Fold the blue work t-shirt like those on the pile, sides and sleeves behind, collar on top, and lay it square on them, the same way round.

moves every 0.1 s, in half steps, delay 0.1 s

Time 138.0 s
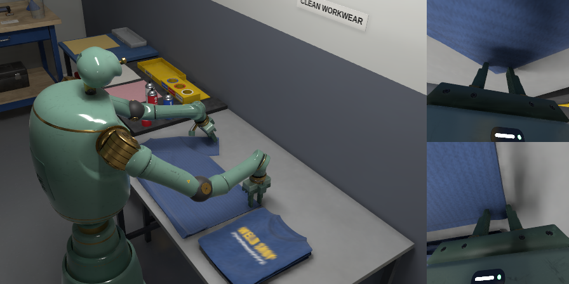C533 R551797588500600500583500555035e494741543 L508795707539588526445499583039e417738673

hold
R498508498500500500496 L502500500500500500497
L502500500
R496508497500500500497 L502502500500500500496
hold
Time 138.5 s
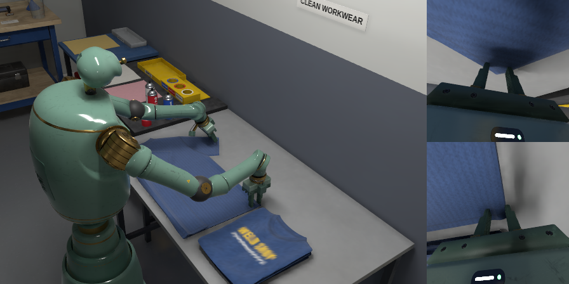C533 R551797588500600499583500555031e494741543 L508796707539588526445500583036e417737673

R496508497500500500496 L500500500500500500496
R494508497
R495508495500500500497 L500502500500500500496
R495506495 L502502500
R495508495500500500497 L502500498500500500496
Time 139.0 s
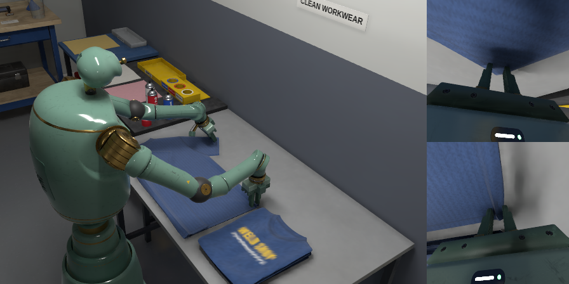C533 R551797587500600499583500555021e494742542 L508796707539588526445500583024e418737673

hold
R495508495500502500496 L500500500500500500496
R495508495 L502502500
R495508495500500500497 L502502500500500500496
R495508495 L502500498
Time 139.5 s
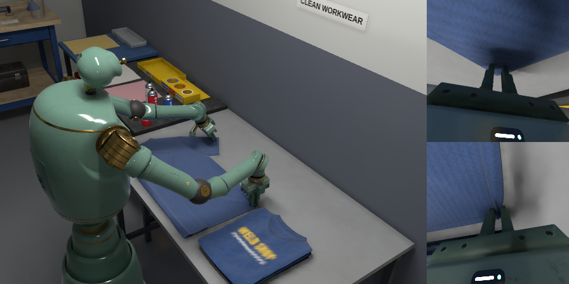C533 R550797587501600500584500555011e494743541 L509796707539588526445500583012e418737672

R495508495500500500497 L502500498500500500497
R495508495 L502502498
R495508495500500502497 L500502498500500500497
R495508495 L500502500
R495508495
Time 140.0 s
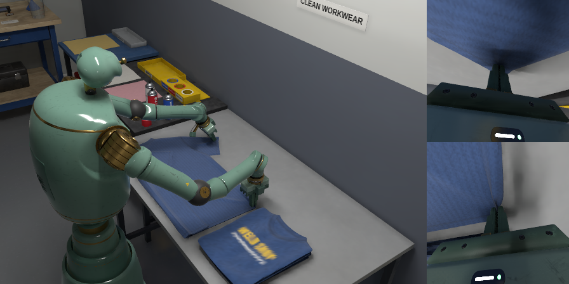C533 R549797587500600500583500555003e493743540 L509797707539588526445500583002e419737672

R495508495 L500502500
R495508495
hold
L500504500
hold
hold
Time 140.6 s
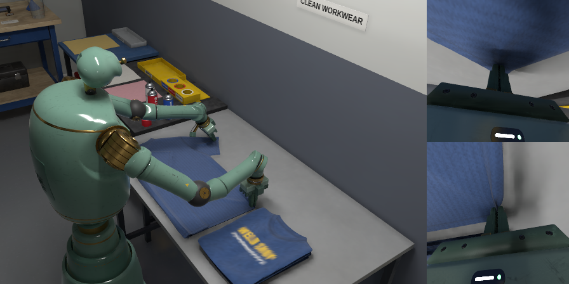C533 R549797586500600500583500555003e493744539 L509797707539588526445500583002e419736672

hold
L496498497
L493492495
L491486492
L489480492
L487480492500500500495
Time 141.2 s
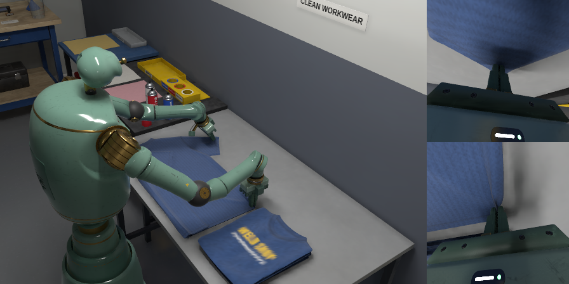C533 R549797586500600500583500555003e493744539 L508795706539588526445500583002e417738673

L487480492
L489482494
L491486494
L494492497
L498498498
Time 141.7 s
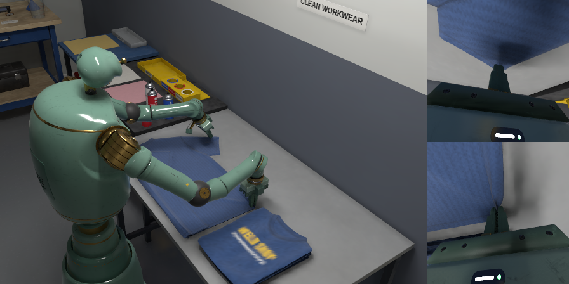C533 R549797586500600500583500555003e493744539 L505790704539588526445500583000e412742675

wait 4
L502500500
hold
hold
hold
R496508499 L498500502 B500500499
R495508505500498500500 L493500505500498500500 B500500497
R494508513 L486500510500496500500 B501500494
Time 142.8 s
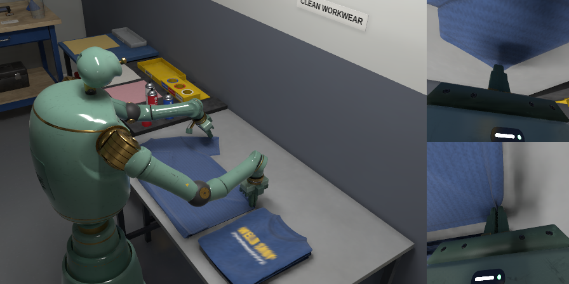C533 R549797586500600500583500555003e493744539 L505790704539588526445500583000e412742675

R492508519500496500500 L479500514500496500500 B501500490
R493508527500494500500 L474500520500494500500 B502500487
R490508533500494500500 L467498523500494500500 B502500484
R489508539500492500500 L462500528500492500500 B502500481
R488508543500492500500 L458500529500492500500 B503501480
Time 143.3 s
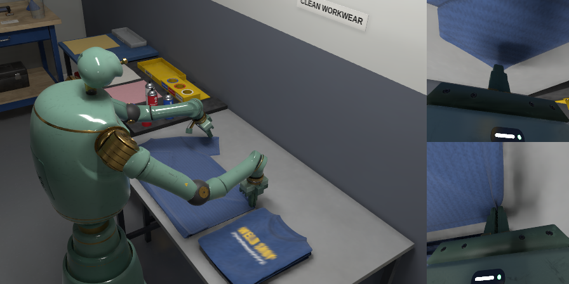C533 R548797586501600500583500555003e492743540 L505790704539588526444500583000e412744677

R488508545500492500500 L456500531500492500500 B503501478
R489508547500492502500 L455500535500490500500 B503500477
R487508548500490500500 L453500534500490500500 B503500477
R487508547500490500500 L454498532500490500500 B503500477
R490508545500490500500 L455500533500492502500 B503500478
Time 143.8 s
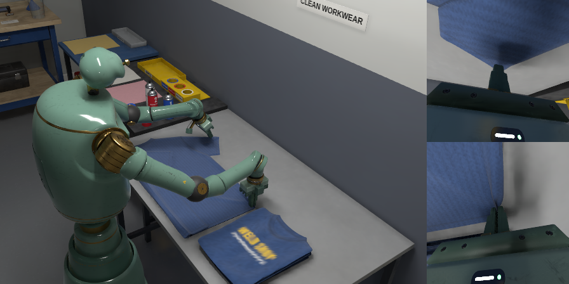C533 R548797586500600500583500555003e491741542 L505790704539588526444500583000e411748681

R490508543500492500500 L458500529500492502500e465502522 B502500479
R491508537500494500500 L465500526500494500500 B502500481
R492508533500494500500 L467500523500494500500 B502500483
R493508525500494500500 L474500520500494500500 B502500486
R494508519 L479500514 B501500490
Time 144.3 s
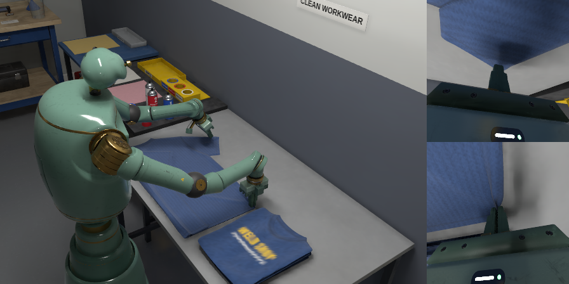C533 R548797586500600500584500555003e490737544 L505790704539588526445500583000e411749684

R496508509498498500500 L488500508500498500500 B501500493
R497508504498498500500 L493500505
R498508500
hold
hold
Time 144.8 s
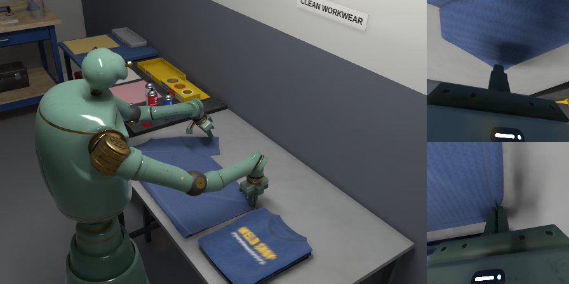C533 R548797586500600500583500555003e489736544 L505790704539588526445500583000e411750685

R500500500 L500500500501508504514
L500500502501516506509
L500498502503522509500
L498498502503524509505
L498498500502524511500
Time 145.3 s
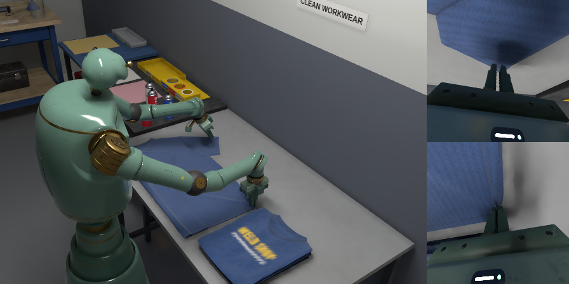C533 R549797586500600499583500555003e489736545 L505790704538590522455497589010e412748687

L498500502502526511506
L498500502502526511500
L498500502502526511505
L498500502504528513500
L500498502504530513506
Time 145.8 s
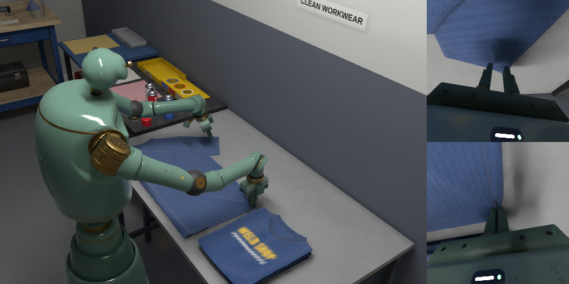C533 R549797586500600499583500555003e489736545 L505791704534592517475492597024e413745688

L500498502502530513500
L498500502502530513506
L498500502504530513500
L498500502504532513506
L500500502504532513500
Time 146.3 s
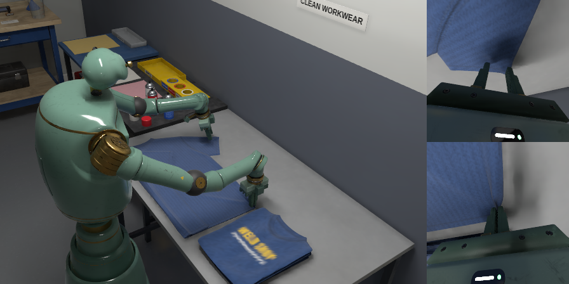C533 R549797586500600499583500555003e489736545 L504791705527596510507487599042e417742689

L498500502503532515506
L498500502501532514500
L500498500502532513506
L500500500504530513500
L498500502504530513505
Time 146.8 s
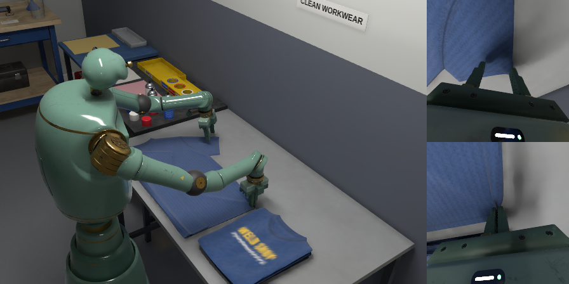C533 R549797586500600499583500555003e489736545 L504791705517598506537488592054e423738689

L498500502504530513500
L500500502502530511500
L500502502502528511500
L500504502500528510500
L498506502499528508500
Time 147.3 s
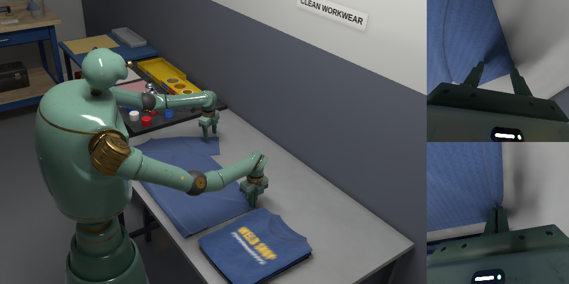C533 R549797586500600499583500555003e489736545 L504791706508600505562491578059e428734687

L498508502499526506504
L500510500499526506500
L502512500497524506497
L502510502497522506500
L500510502499520504500
